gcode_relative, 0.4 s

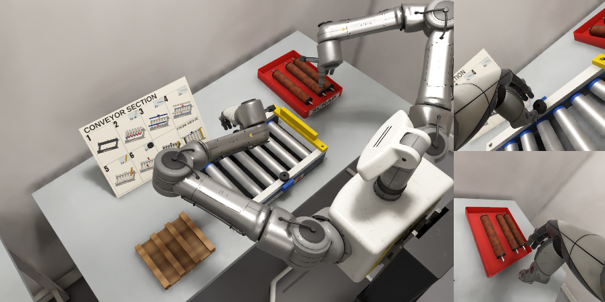R 560 -345 220, 0 0 -100, 52 -85 0, 59, tips 12 13 134, 25 88 136, 7 88 136, -12 89 131. L 617 27 148, -1 0 -100, -100 4 1, 30, tips 15 -31 133, 25 -75 135, 6 -79 135, -12 -80 131. Base. Camera -102 595 1303, 47 -34 -82, -62 -79 -3

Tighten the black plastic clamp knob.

T1 G91 G1 X-0.4 Y0.3 Z0.3 A0.0 B0.0 C0.0 S58.7
T2 G91 G1 X4.6 Y-5.8 Z-4.2 A0.0 B0.2 C3.3 S41.2
T2 M100 (thumb) -0.4 1.3 -0.3
